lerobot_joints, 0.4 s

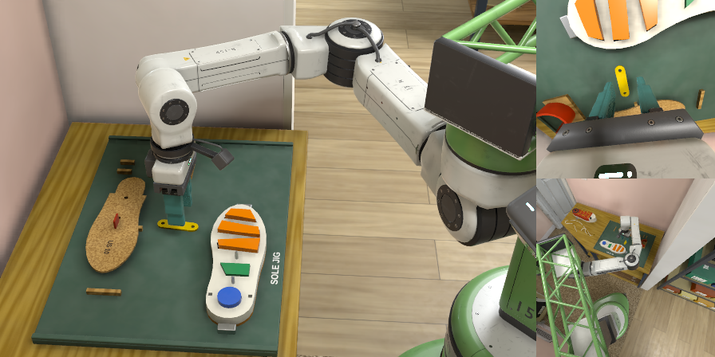R joints 113 95 -89 93 -85 90 -149, 537 -443 61, 0 1 -100, 79 62 1, 40. Torso joints 305. Base. Camera 1080 375 939, -52 -57 -64, -73 68 -1
{"j1.pos": 113.4, "j2.pos": 94.9, "j3.pos": -89.2, "j4.pos": 92.7, "j5.pos": -84.6, "j6.pos": 90.4, "j7.pos": -148.6, "grip.pos": 42, "t1.pos": 304.5, "forward.pos": 0.0, "left.pos": 0.0, "turn_left.pos": 0.0}

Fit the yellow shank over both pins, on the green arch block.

{"j1.pos": 112.8, "j2.pos": 93.4, "j3.pos": -90.8, "j4.pos": 90.3, "j5.pos": -86.2, "j6.pos": 89.1, "j7.pos": -150.1, "grip.pos": 42, "t1.pos": 304.5, "forward.pos": 0.3, "left.pos": 0.0, "turn_left.pos": 0.0}
